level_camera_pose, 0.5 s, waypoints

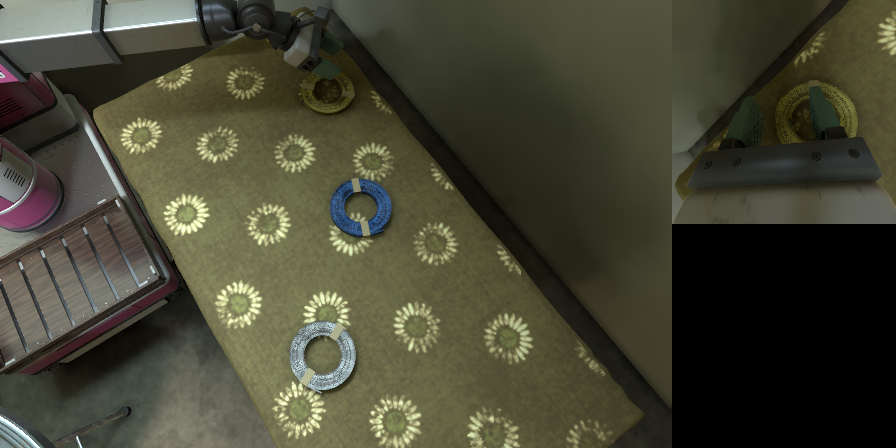R -2 739 638, 80 59 -7, -10 1 -100, 55. Camera 1571, 1 94 33, 100 -1 0
R500685410580559493490501400055

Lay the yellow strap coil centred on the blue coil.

R501696412581558492490500401056
